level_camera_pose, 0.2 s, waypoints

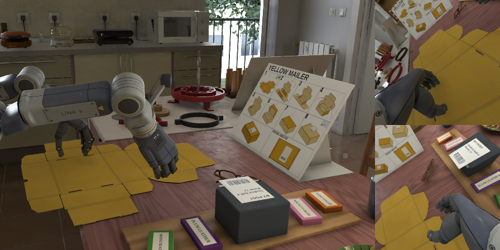R -75 357 910, -26 58 77, 76 62 -21, 59, tips 15 9 124, 21 84 126, 4 84 125, -13 85 122, -27 87 109. L -331 423 1091, -7 100 -2, -90 -7 -42, 53, tips 15 -13 124, 21 -80 125, 4 -81 125, -12 -81 122, -28 -83 109. Base. Camera 1219, 0 30 96, 100 -1 0
R481589477474558577576562479059t500500500i500500500m500500500r500500500l500500500 L417606523493600498410493458053t500500500i500500500m500500500r500500500l500500500 B500500500

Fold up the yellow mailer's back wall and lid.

R485586479482550585570567476062t500499500i500502500m500502500r500501500 L418606513496600498409496458053i500501500
